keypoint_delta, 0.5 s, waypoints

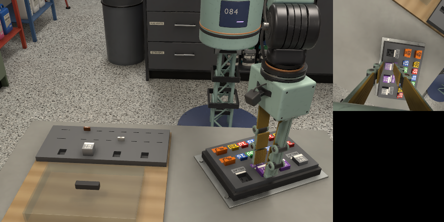R 237 586 673, 0 100 0, -36 0 93, 40. Base. Camera 659, 0 55 84, 100 0 0

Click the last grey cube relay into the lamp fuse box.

R415466517499499498505500500
